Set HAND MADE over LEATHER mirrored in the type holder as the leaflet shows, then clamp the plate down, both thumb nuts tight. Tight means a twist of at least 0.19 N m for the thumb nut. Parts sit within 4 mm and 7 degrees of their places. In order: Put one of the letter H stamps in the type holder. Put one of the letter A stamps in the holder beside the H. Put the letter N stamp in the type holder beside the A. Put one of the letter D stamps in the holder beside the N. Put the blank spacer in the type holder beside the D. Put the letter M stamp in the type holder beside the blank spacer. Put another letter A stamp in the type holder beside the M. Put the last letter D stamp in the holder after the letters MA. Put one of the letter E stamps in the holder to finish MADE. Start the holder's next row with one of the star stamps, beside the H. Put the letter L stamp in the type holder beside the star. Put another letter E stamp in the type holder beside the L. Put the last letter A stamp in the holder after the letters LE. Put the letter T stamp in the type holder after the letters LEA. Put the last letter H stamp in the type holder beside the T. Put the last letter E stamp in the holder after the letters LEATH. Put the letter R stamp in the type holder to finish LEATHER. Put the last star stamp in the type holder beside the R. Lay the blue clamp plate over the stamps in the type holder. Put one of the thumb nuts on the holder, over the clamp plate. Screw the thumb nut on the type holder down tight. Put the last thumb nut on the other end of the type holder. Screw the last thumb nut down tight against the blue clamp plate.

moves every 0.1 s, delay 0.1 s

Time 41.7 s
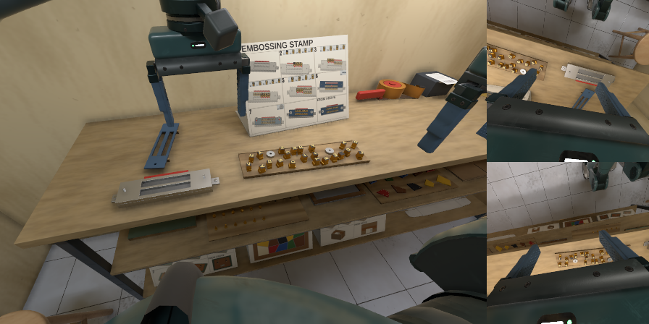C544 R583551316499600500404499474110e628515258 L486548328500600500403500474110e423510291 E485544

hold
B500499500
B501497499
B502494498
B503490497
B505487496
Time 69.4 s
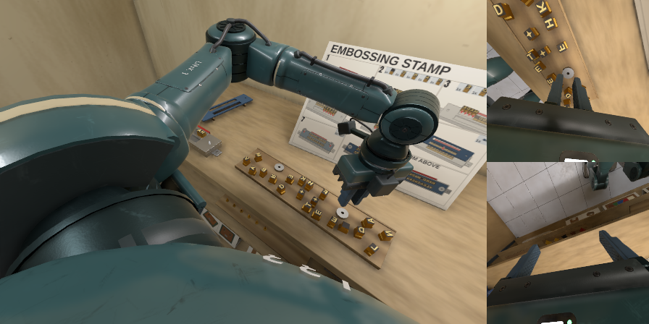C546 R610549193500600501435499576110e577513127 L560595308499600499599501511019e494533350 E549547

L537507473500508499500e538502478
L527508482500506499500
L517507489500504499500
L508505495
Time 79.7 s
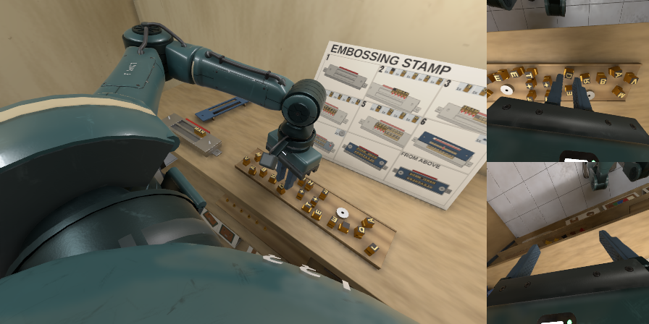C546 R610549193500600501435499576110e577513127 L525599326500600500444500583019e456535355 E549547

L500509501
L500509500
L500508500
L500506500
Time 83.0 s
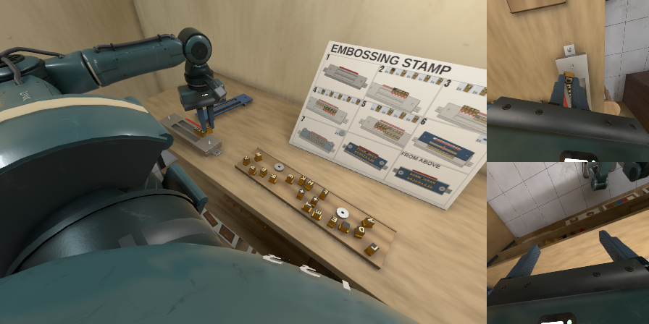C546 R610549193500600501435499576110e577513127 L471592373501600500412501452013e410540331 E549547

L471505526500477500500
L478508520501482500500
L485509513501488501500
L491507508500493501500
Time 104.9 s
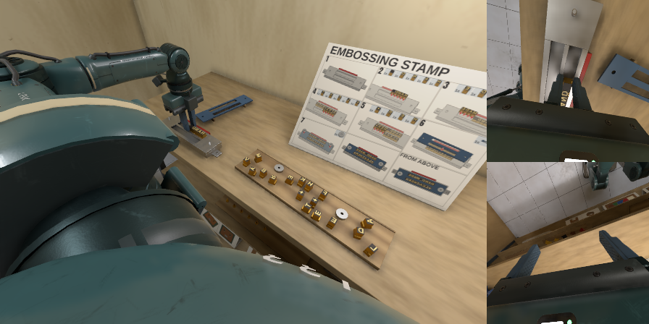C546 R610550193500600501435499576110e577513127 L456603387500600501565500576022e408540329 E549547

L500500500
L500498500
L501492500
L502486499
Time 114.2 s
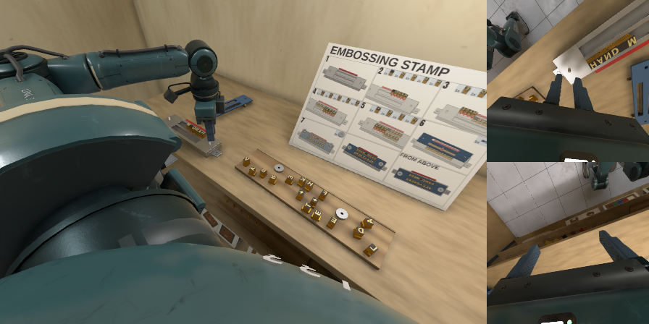C546 R610550193500600501434499576110e577513127 L479596365500600501489499599022e411539332 E549547

L542501460499461500500
L539502462500463499500
L534505467500468499500
Re500500500 L527508474499474499500e526496517
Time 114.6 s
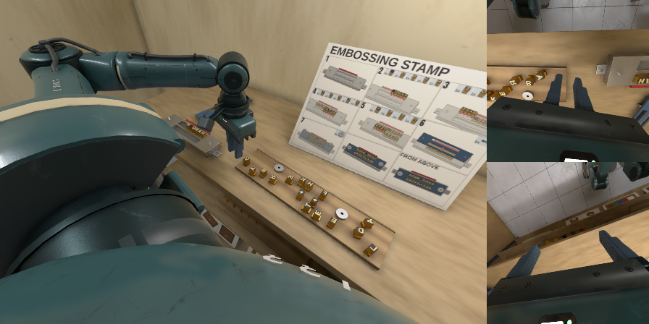C546 R610550193500600501434499576110e577513127 L496597347499600501437499578022e421538341 E549547

L518508483499482500500
L510505491500490500500
L504504495500496500500
hold
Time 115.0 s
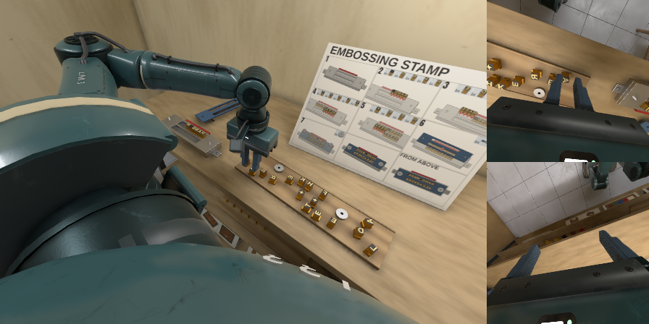C546 R610550193500600501435499576110e577513127 L505600339499600500418499557022e430537347 E549547

hold
hold
hold
L500503501499500499500
L500507501
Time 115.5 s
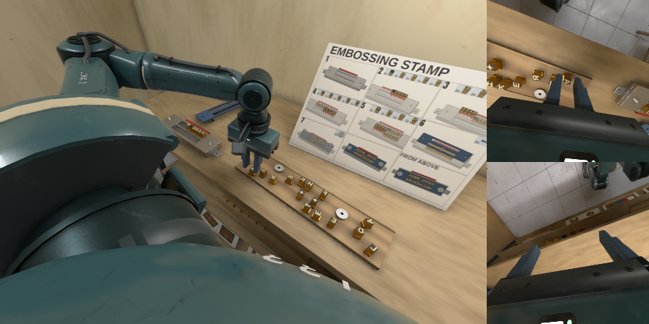C546 R610550193500600501434499576110e577513127 L505600339499600500417499556022e431537347 E549547

L499509500
L500509500
L500508500
L500506500
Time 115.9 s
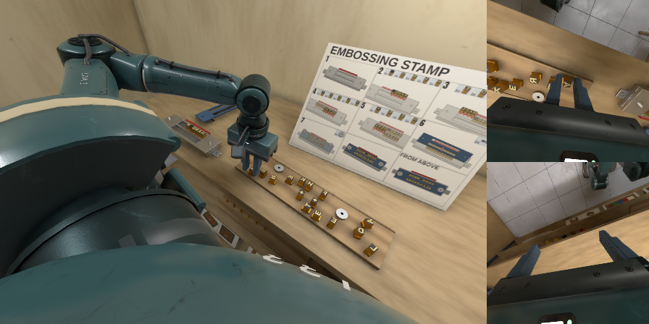C546 R610550193500600501434499576110e577513127 L505603339500600499417501556022e431538347 E549547

L500503500
hold
hold
L500500500500500500478
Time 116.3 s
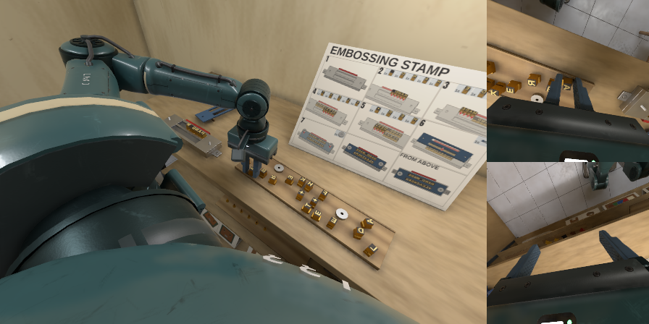C546 R610550193500600501434499576110e577513127 L505605339500600499417500556022e431538347 E549547

hold
hold
hold
hold
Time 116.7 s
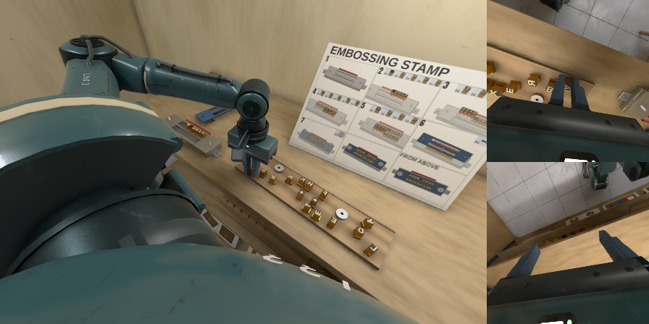C546 R610550193500600501434499576110e577513127 L505605339500600499417500556013e431538347 E549547

hold
L500495500
L500488500
L500482500
L499478500
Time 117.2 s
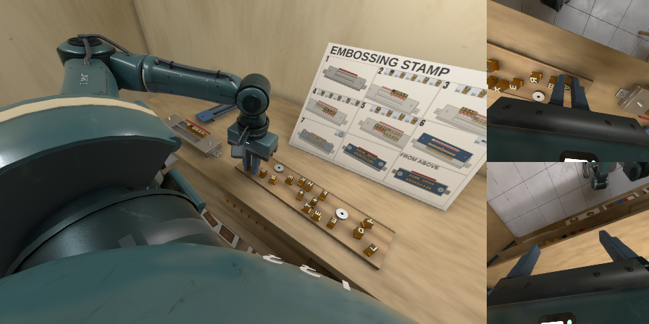C546 R610550193500600501434499576110e577513127 L505602339500600499417501556013e430538346 E549547

L497478503500502500500
L494482506500505500500
L488489512500511500500
L481496519500517500500
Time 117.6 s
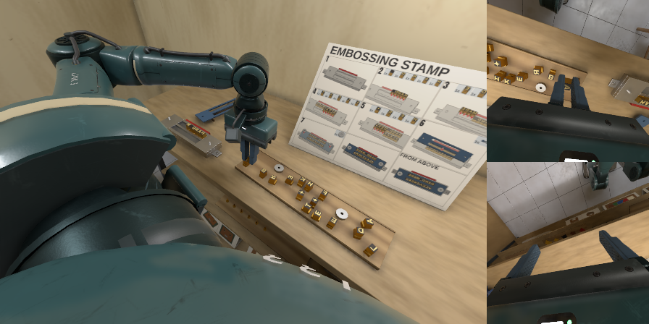C546 R610550193500600501435499576110e577513127 L503593341500600500421501561013e428537345 E549547

L473499526500523500500
L467500531501528500500
L462500536501533500500
L459500540501536501500
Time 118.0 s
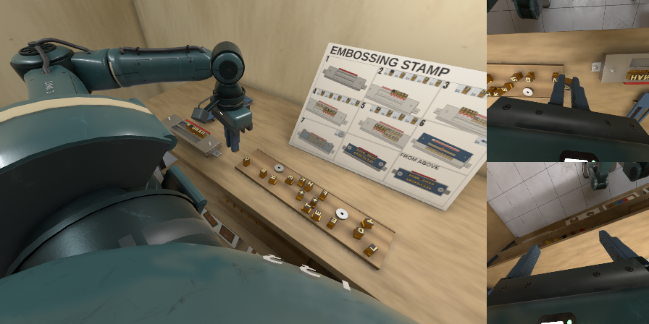C546 R610550193500600501435499576110e577513127 L491593353501600500448501586013e418538338 E549547

L457500541500538501500
L457501541500538501500e486505484
L457500541501538500500e490507488
L458500541501538500500
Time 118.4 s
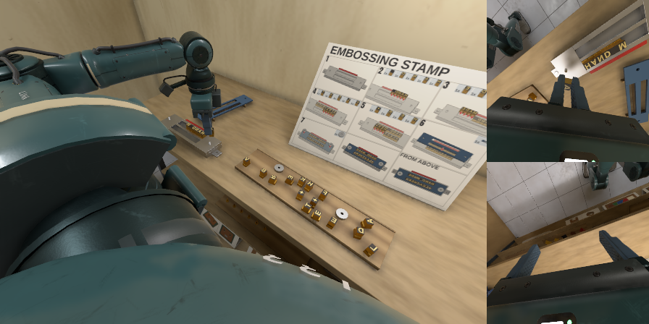C546 R610550193500600501434499576110e577513127 L472593371500600499502501600013e409540330 E549547

L460501538501535501500
L465502534501531501500
L472505528501526500500
L478508522501520500500
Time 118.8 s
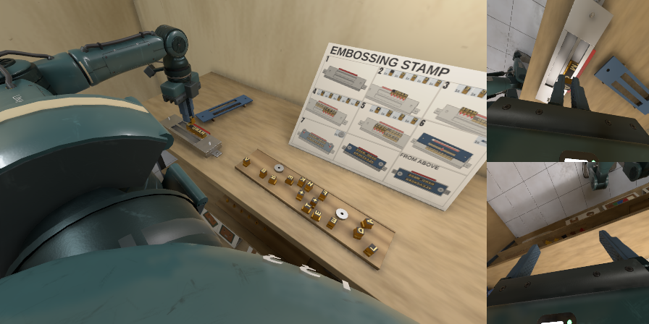C546 R610550193500600501434499576110e577513127 L455593386500600499549500587013e408541328 E549547

L485509515501514501500
L491507509500509501500
L497504504500504500500
hold
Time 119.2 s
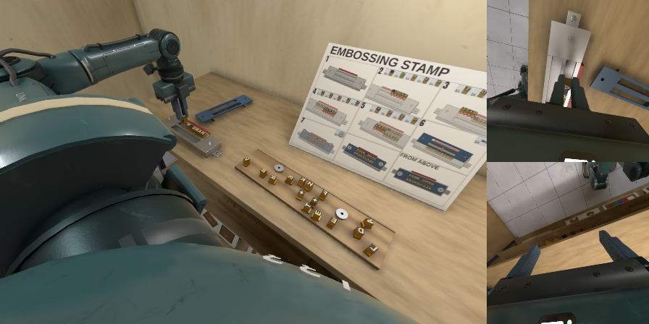C546 R610550193500600501434499576110e577513127 L450597392500600500564501577013e408540329 E549547

L500499500
hold
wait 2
L501501500
L501504500
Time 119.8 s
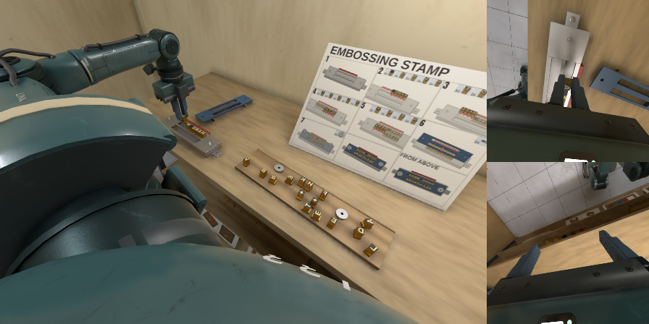C546 R610550193500600501434499576110e577513127 L450597392500600500564500577013e408540329 E549547

L501506500
L500506500
L500505500
L500505500
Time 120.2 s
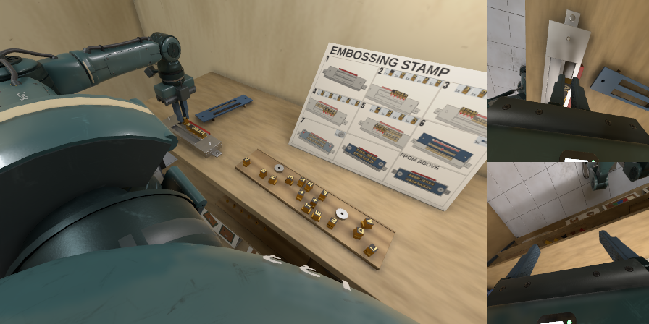C546 R610550193500600501434499576110e577513127 L450599392500600500564500577013e408540329 E549547

L500506500
L500506500
L500505500
L500505500
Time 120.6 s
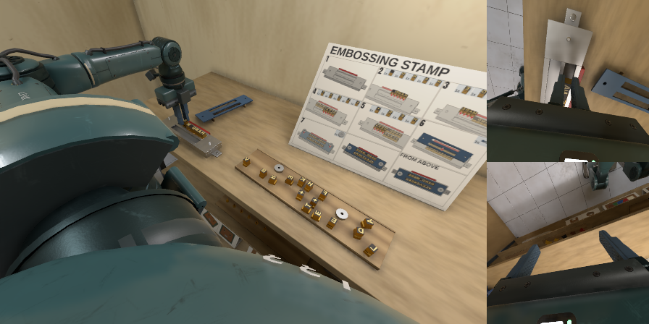C546 R610550193500600501434499576110e577513127 L450601392500600500564500577013e409540329 E549547

L501504499
L502503498
L502502499
hold
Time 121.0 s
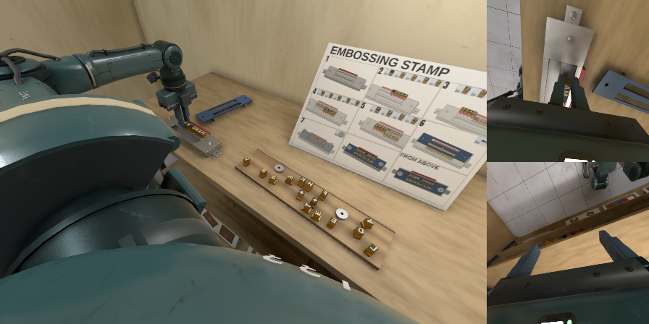C546 R610550193500600501434499576110e577513127 L450603392500600500564500577013e409540330 E549547

hold
L501501499500500500510
L501501499500500500506
hold
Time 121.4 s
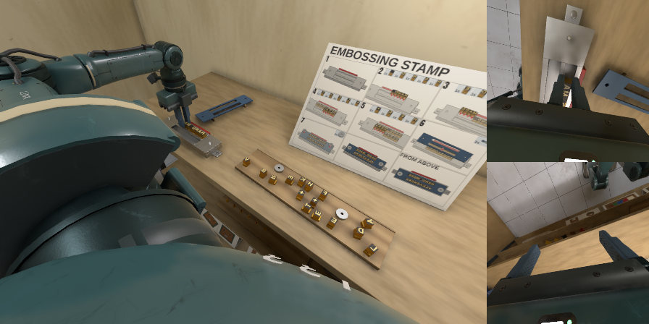C546 R610550193500600501435499576110e577513127 L451604392500600500564500577019e409540330 E549547

hold
L500497501
L500490501
L501485499
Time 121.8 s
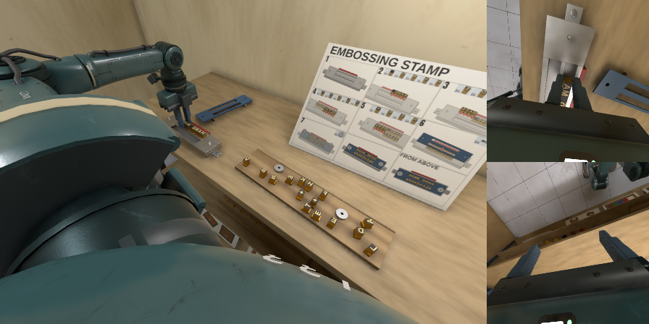C546 R610550193500600501434499576110e577513127 L450603392500600500564500577019e409540330 E549547

L504484496
L509486492
L517492486500499500500
L525497479500497500500e500504498
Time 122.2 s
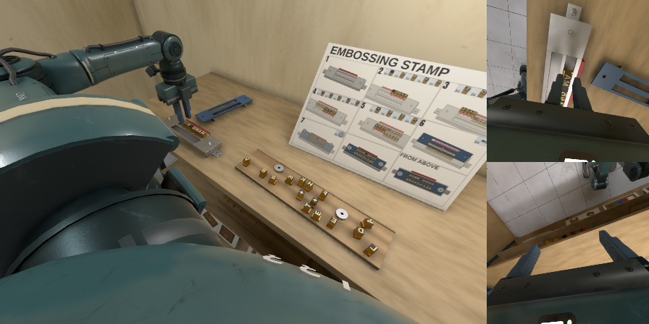C546 R610550193500600501435499576110e577513127 L452597390500600500564500577019e408540329 E549547

L534499471500497500500
L541500465500497499500
L546501461499496500500
L549500458499495500500
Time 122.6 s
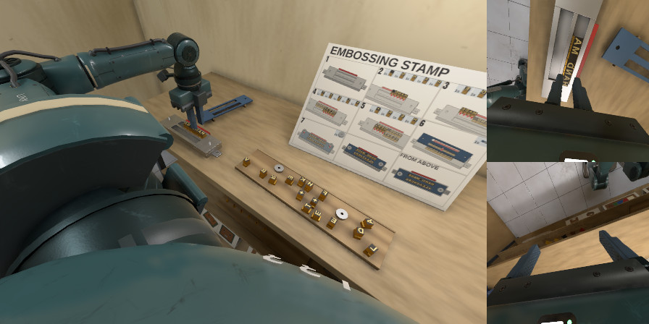C546 R610550193500600501435499576110e578513127 L466596378500600501561499579019e409541329 E549547

L551500457499496500500
L551500456499496499500
L551500457500496499500
L551500457500495499500
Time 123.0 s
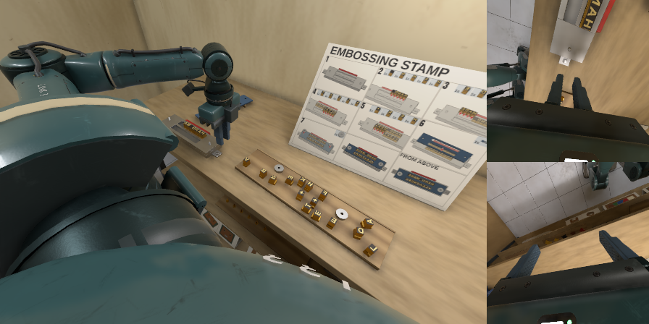C546 R610550193500600501434499576110e577513127 L488596360500600500556500583019e416539337 E549547

L552500457499495500500
Re500500500 L551500457499496500500e553492527
L551500457499496499500e559490523
L550499457500495499500
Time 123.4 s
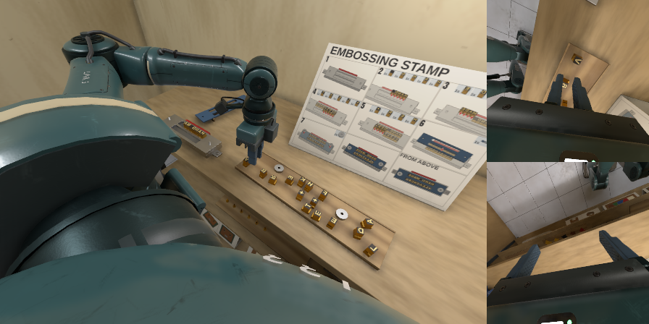C546 R610550193500600501434499576110e578513127 L510596341499600500550500587019e436537349 E549547

L550500457500495500500
L551500457499496500500
L552500457499496499500
L551500458500495499500e570496493
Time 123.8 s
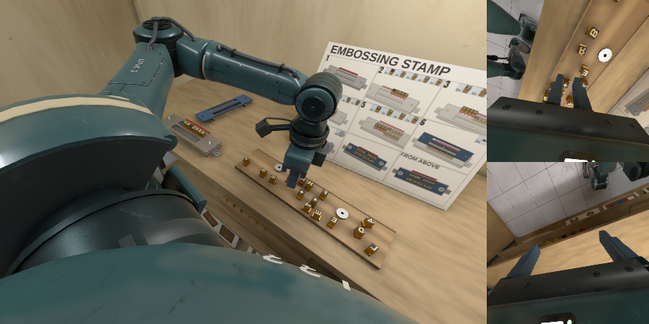C546 R610549193500600501435499576110e578513127 L532596322499600500544500590019e465533355 E549547

L547501461500496499500e564496487
L541502466500497499500e554499484
L534506472499497499500e541502485
L526507479499497499500e529504488
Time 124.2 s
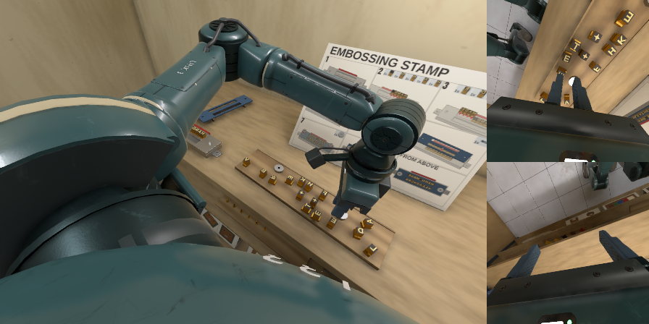C546 R610550193500600501434499576110e577514127 L552597305499600500539500592019e493533350 E549547

L517507487
L510506493
L504504497
hold
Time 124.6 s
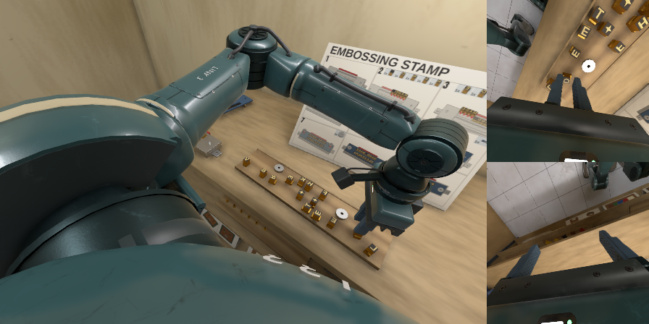C546 R610550193500600501435499576110e577513127 L560599298500600499536501593019e503535346 E549547

hold
hold
L501504500
L501507500501500501500
L500509500
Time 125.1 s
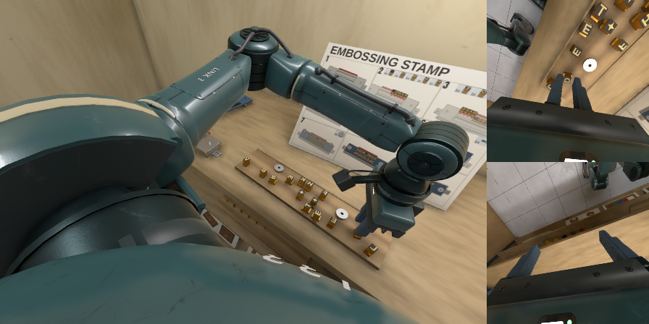C546 R610550193500600501434499576110e578513127 L561600298500600499536500593019e503535346 E549547

L500510500500500500500
L500509500
L500506500
hold
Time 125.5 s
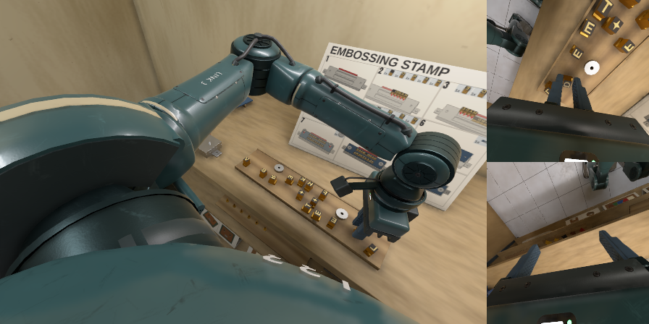C546 R610550193500600501434499576110e578513127 L561604298500600500536500593019e504537346 E549547

L500501500
L500500500500500500481
hold
hold
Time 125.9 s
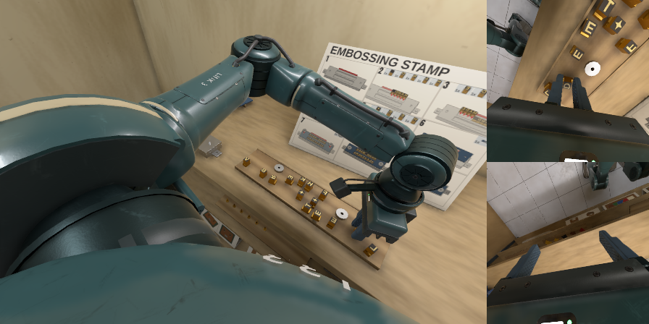C546 R610550193500600501434499576110e578513127 L561605298500600500536500593014e504538346 E549547

hold
hold
hold
L500495500
L500489500
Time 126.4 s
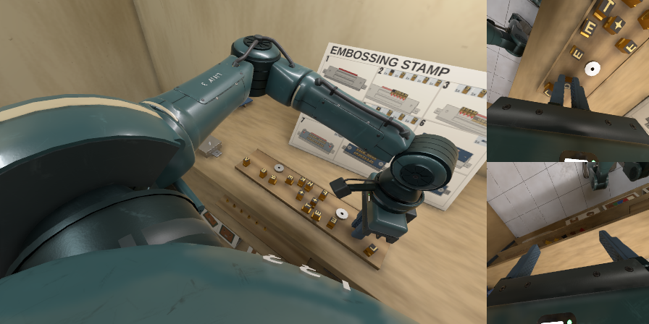C546 R610550193500600501434499576110e577513127 L561605298500600500536500593013e504538346 E549547

L500482500
L499478500
L496478503
L492482508500501500500
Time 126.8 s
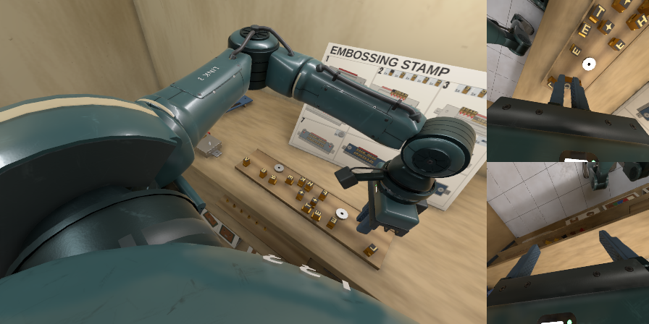C546 R610550193500600501435499576110e577513127 L560597298500600500536500593013e503534346 E549547

L483489515
L475495521500502500500e469494513
L465499530500503500500
L457500536500504500500
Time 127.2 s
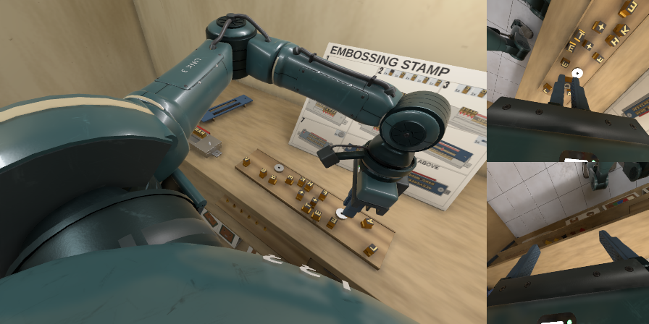C546 R610550193500600501434499576110e577513127 L552593305500600500539500592013e494531350 E549547

L452500540500504501500
L450500542500504501500
L449500543500504501500
L449501543500504501500e430503493
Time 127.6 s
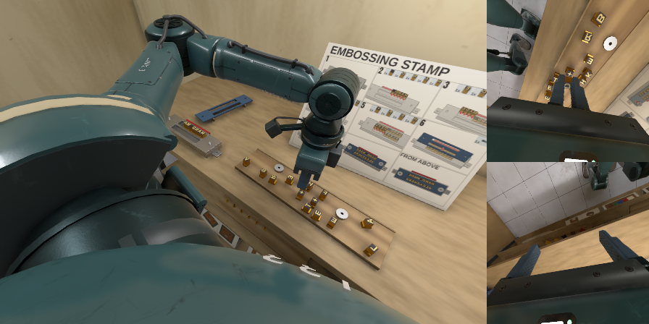C546 R610550193499600501435499576110e577513127 L531593323500600500544500590013e467533355 E549547

L449501543500504500500
L450500543501504500500
L450500544501504501500
L449500544500505501500
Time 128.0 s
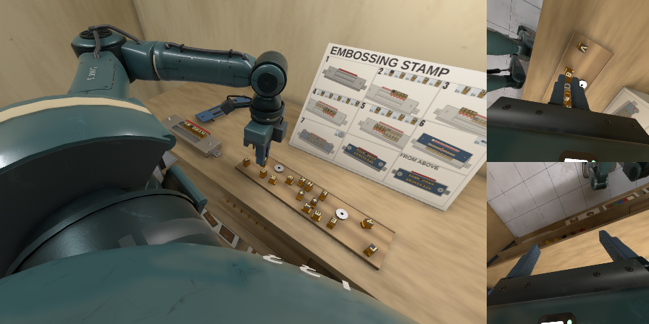C546 R610550193500600501434499576110e578513127 L509593341501600500550500587013e437536349 E549547

L449500543500505501500
L449500543501504501500
L450500544501504500500
L450500544500504500500e476506478
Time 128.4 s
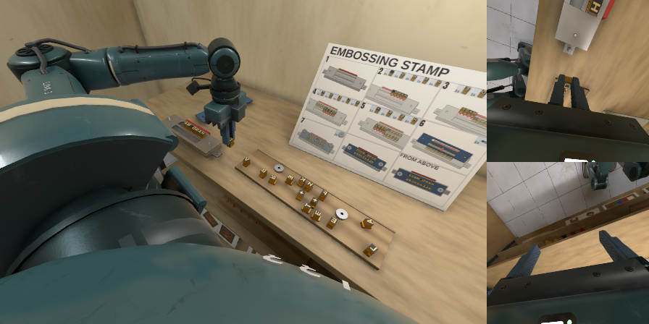C546 R610550193500600501434499576110e578513127 L487593360500600500556500583013e417538338 E549547

L449500544500504500500e484507482
L450500543501504501500
L452501542501504501500
L455502539501504501500
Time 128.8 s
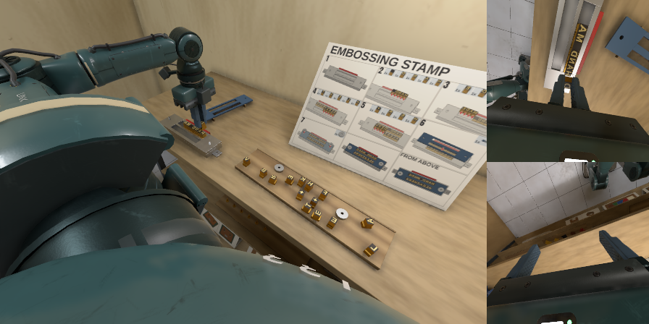C546 R610549193500600501435499576110e578513127 L465593379500600500560500580013e409540330 E549547

L462505533501503500500
L470508526501502500500
L481508518500502501500
L490506511
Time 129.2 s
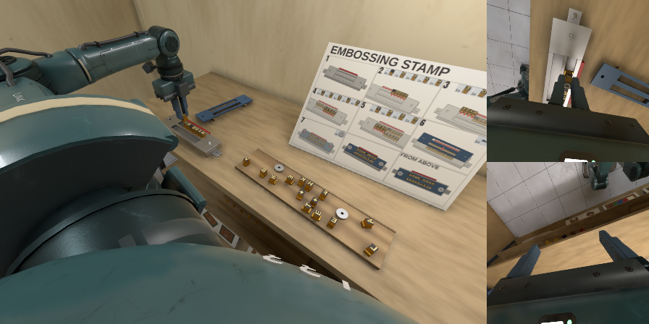C546 R610550193500600501434499576110e578513127 L449595392501600500564500577013e408540329 E549547

L496504505
L499501502
hold
hold
hold
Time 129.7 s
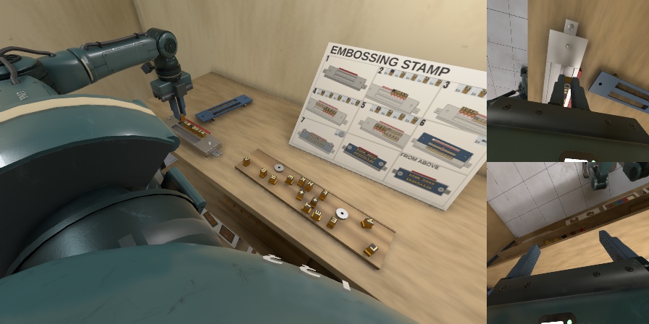C546 R610550193500600501435499576110e578513127 L448597394500600500564500577013e409540330 E549547

hold
L500501500
L501504500
L500506500
L500506500
L500505500
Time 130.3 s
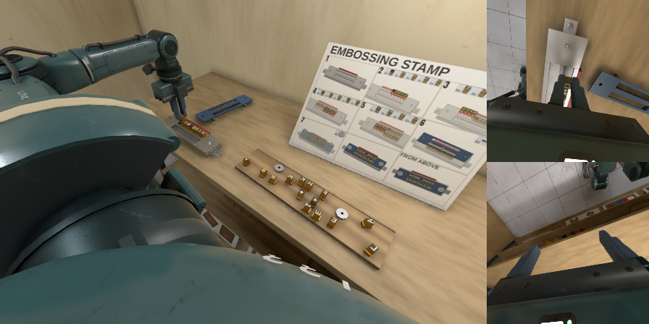C546 R610550193500600501434499576110e578513127 L448598394500600500564500577013e409540330 E549547

L500505500
L500506500
L500506500
L500505500
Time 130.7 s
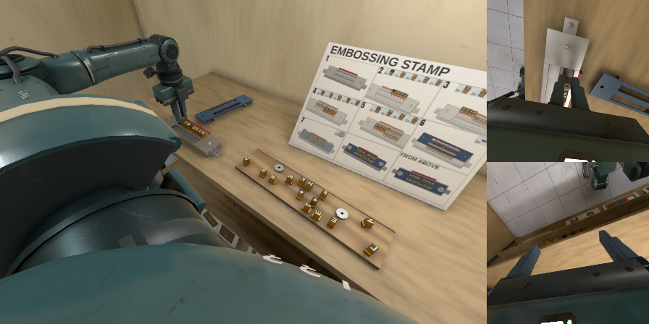C546 R610550193500600501435499576110e578513127 L448601394500600500564500577013e409539330 E549547

L500505500
L501504499
L502503498
hold
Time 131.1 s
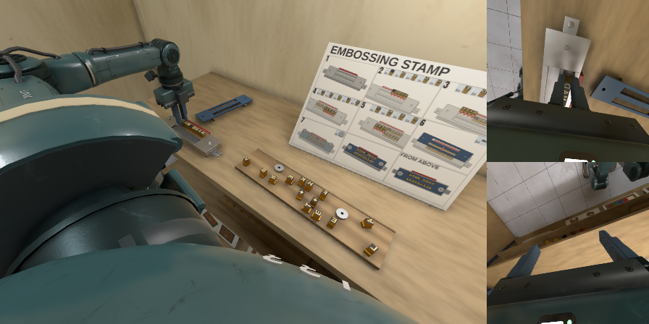C546 R610550193500600501434499576110e578513127 L448603394500600500564500577013e409539330 E549547

L501501499
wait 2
L501501499500500499510
L501501499500500499506
hold
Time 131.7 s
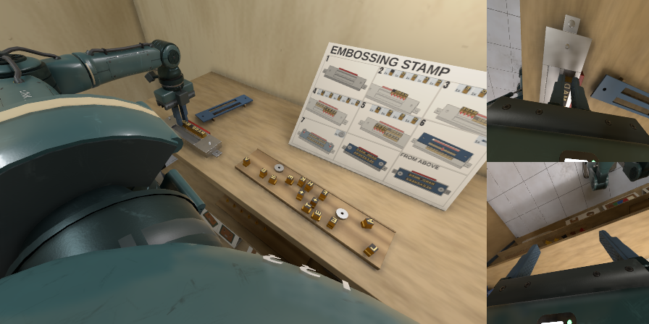C546 R610550193500600501435499576110e578513127 L448603394500600500564500577016e409539330 E549547

hold
L500497500
L500490500
L502484499e500503499
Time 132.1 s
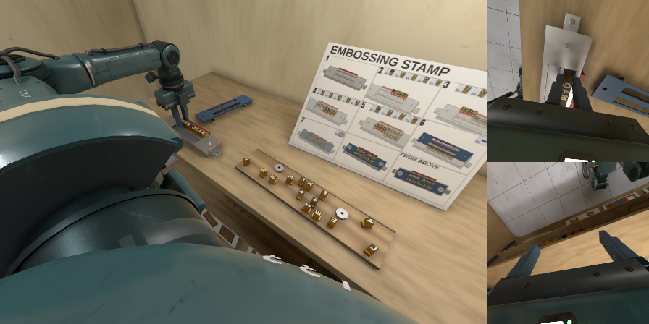C546 R610550193500600501434499576110e578513127 L448603393500600500564500577019e409539330 E549547

L505484496500497500500e500504499
L511487492500493501500
L520493485500489500500
L529497478500484500500
